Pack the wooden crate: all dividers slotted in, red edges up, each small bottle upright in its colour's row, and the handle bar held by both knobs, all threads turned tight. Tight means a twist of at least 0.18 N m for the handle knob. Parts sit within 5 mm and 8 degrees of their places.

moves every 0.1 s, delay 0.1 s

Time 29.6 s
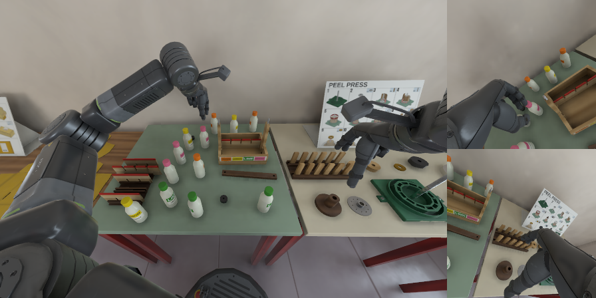C544 R577572310500600500535500594096t515488623i524605624m506606625r490540566l479539559e627518232 L479576372503600504498504400016t515469624i523438625m506438625r490460566l478461559e406558318

L446505480498500501500e455500462
L446504480
L447505480
L447506480
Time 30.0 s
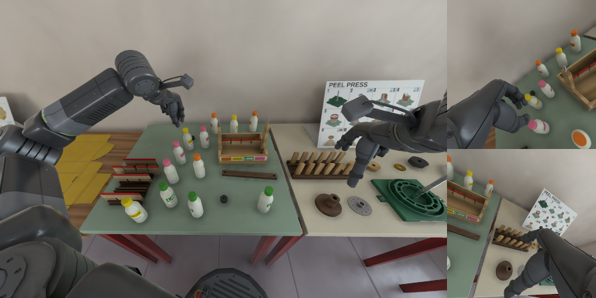C544 R577572310500600500535500594096t515488623i524605624m506606625r490540566l479539559e627518232 L460578365502600502498502400016t515469624i523438625m506438625r490460566l478461559e392558305

L447505480499499501500
L447505481
L447506481499500501500
L448511481
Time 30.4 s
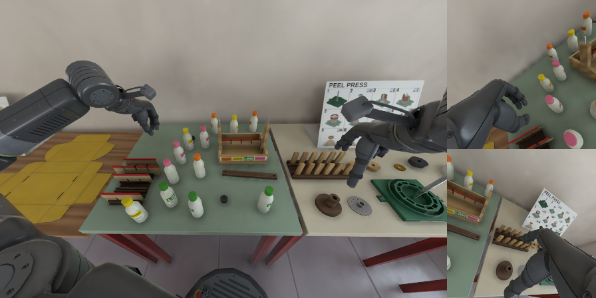C544 R577572310500600500535500594096t515488623i524605624m506606625r490540566l479539559e627518232 L438581357501600501499501400016t515469624i523438625m506438625r490460566l478461559e378555284

L451516482e487491445
L456526484
L462535487
L472544490499500501500
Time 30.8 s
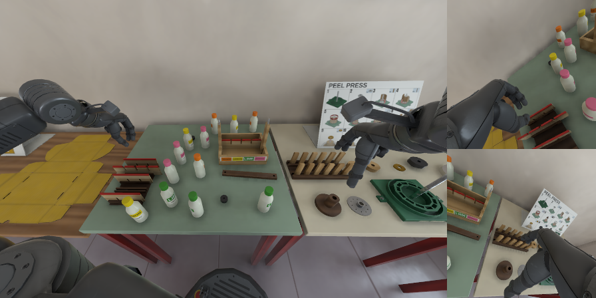C543 R577572310500600500535500594096t515488623i524605624m506606625r490540566l479539559e627518233 L415590350501600501498501400016t515469624i523438625m506438625r490460566l478461559e372551257

L482547494
L491542497
L497531499
L501516499
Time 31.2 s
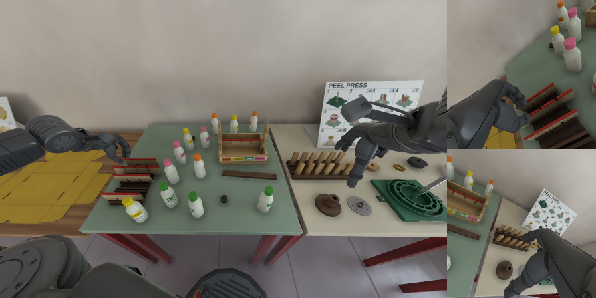C543 R577572310500600500535500594096t515488623i524605624m506606625r490540566l479539559e627518233 L408608347500600500498500400016t515469624i523438625m506438625r490460566l478461559e372549253

hold
L501499500
hold
L501500501
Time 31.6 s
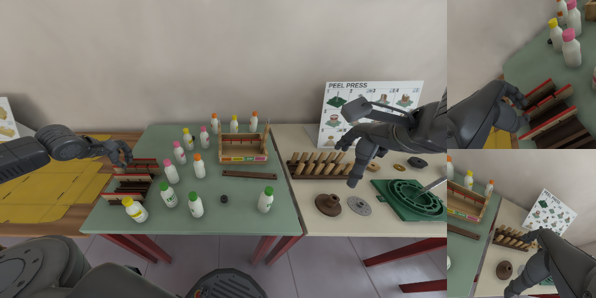C543 R577572310500600500535500594096t515488623i524605624m506606625r490540566l479539559e627518233 L408611347500600500498500400016t515469624i523438625m506438625r490460566l478461559e372549253

L502506501
L502512501t500497500i500502500m500503500
L502515500t500495500i500505500m500505500e500505504
L501513500500499501500t500495500m500505500
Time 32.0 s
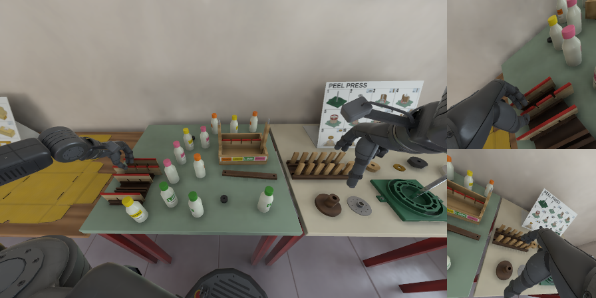C543 R577572310500600500535500594096t515488623i524605624m506606625r490540566l479539559e627518233 L408614347500600500498500400015t515468624i523438625m506438625r490460566l478461559e372549254

L501507500t500495500i500505500m500505500
L501502500t500495500i500505500m500505500
Lt500495500i500505500m500505500
Lt500499500i500504500m500501500
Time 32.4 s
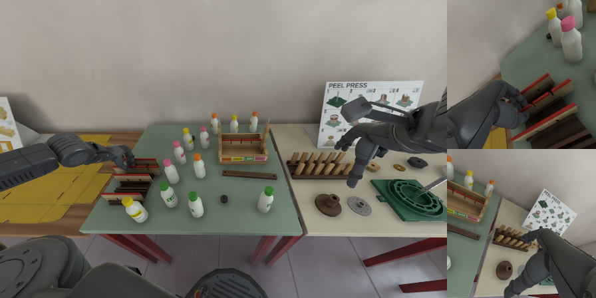C543 R577572310500600500535500594096t515488623i524605624m506606625r490540566l479539559e627518233 L408617347500600500499500400002t515462625i524445626m506445626r490460566l478461559e372550255

L501500500t501495498i500502499m500502498r500500499
Lt501491496i499502498m500503497r500500497l501499498
Lt501491497m500503498
L501498500t501491498i499504499m500505499r500500497l501499497
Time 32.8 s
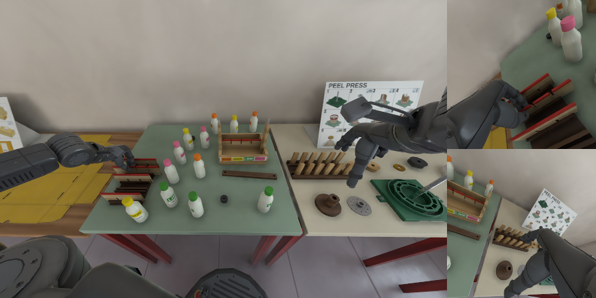C543 R577572310500600500535500594096t515488623i524605624m506606625r490540566l479539559e627518233 L408618347500600500499500400000t515461624i524445625m506445625r490460564l479461558e372550255

L502489500i499505499r500500497
L502479500r500500497l500500498
L501474500r500500497l500500498
L500476500
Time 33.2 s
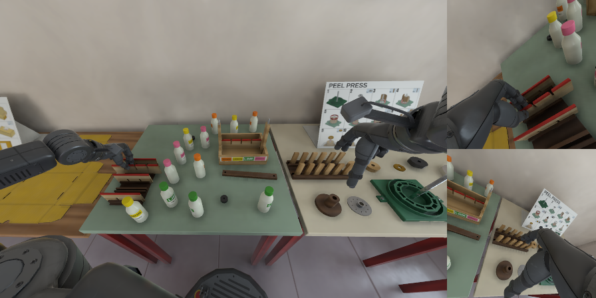C543 R577572310500600500535500594096t515488623i524605624m506606625r490540566l479539559e627518233 L408614347500600500499500400000t515461625i524446626m507446626r490460561l479460555e372550254

L501485500r500499498l500499498
hold
hold
Lr499499499l500499499
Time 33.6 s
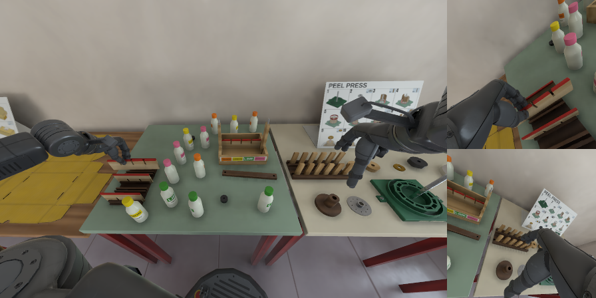C543 R577572310500600500535500594096t515488623i524605624m506606625r490540566l479539559e627518233 L408608347500600500499500400000t515461625i524446626m507446626r490458558l478458552e372549253

hold
hold
L502499501
hold
L502499501
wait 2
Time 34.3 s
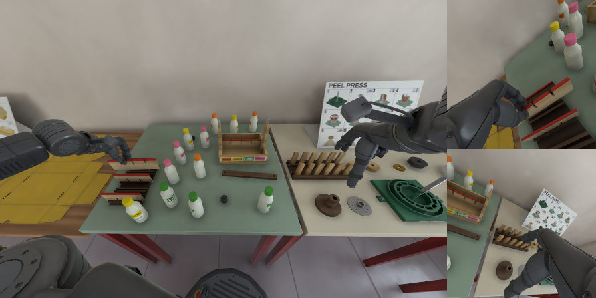C543 R577572310500600500535500594096t515488623i524605624m506606625r490540566l479539559e627518233 L408608348500600500499500400000t515461625i524446626m507446626r490458558l478458552e372549254

hold
L503486500
L506471501
L515458504
L526455506
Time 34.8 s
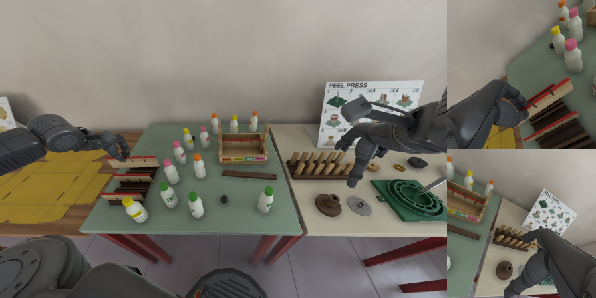C543 R577572310500600500535500594096t515488623i524605624m506606625r490540566l479539559e627518233 L409601348500600500499500400000t515461625i524446626m507446626r490458558l478458552e372549255

L540461509500500499500e503510535
L549473511
L555484513
L558490514500501500500
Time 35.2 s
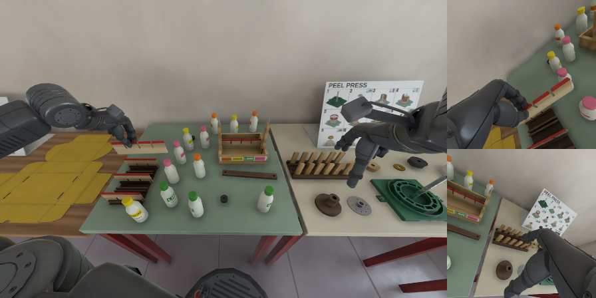C543 R577572310500600500535500594096t515488623i524605624m506606625r490540566l479539559e627518233 L423587351501600500499500400000t515461625i524446626m507446626r490458558l478458552e373552266

L559493513
L558493513501500499500
L558492513
L558492513
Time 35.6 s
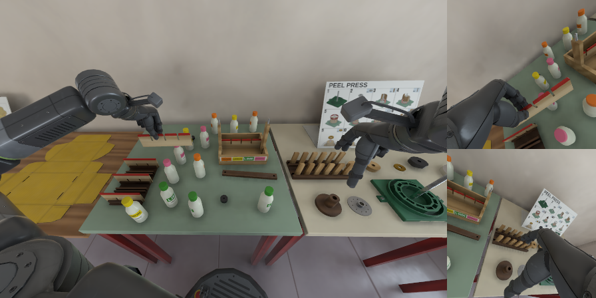C544 R577572310500600500535500594096t515488623i524605624m506606625r490540566l479539559e627518232 L450584357501600501499501400000t515461625i524446626m507446626r490458558l478458552e385558296

L558492512e542506552
L558492512e545502547
L557492512501501500500e549499542
L558493512e550498537
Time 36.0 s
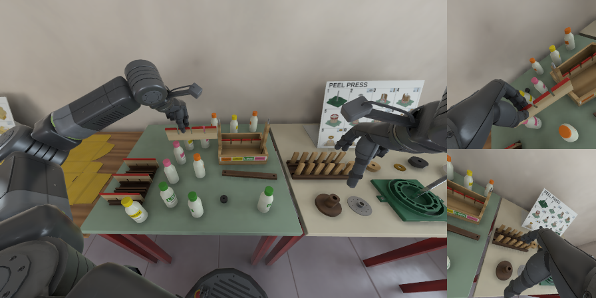C544 R577572310500600500535500594096t515488623i524605624m506606625r490540566l479539559e627518232 L473580362502600501499501400000t515461625i524446626m507446626r490458558l478458552e404560316

L557493512501500499500
L557495512
L556501512
L554509511
